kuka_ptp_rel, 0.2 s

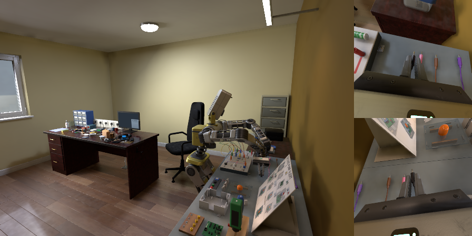R joints 104 15 -127 92 81 -103 -26, 472 -225 56, 11 -77 -63, -99 -13 -1, 11. L joints 98 16 -117 81 79 -106 -30, 495 209 49, 4 70 -71, 100 -5 0, 11. Torso joints 322. Base. Camera 503 -1554 671, -46 87 -17, 89 46 -2

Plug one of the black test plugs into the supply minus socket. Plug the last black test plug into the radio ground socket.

R: PTP_REL {A1 6.56, A2 4.12, A3 4.65, A4 5.45, A5 2.85, A6 1.10, A7 -2.52}
R: GRIP(0.1)
L: PTP_REL {A1 6.14, A2 3.69, A3 2.43, A4 3.50, A5 6.54, A6 2.67, A7 -1.80}
L: GRIP(0.0)
SET_torso({t1 -1.1})
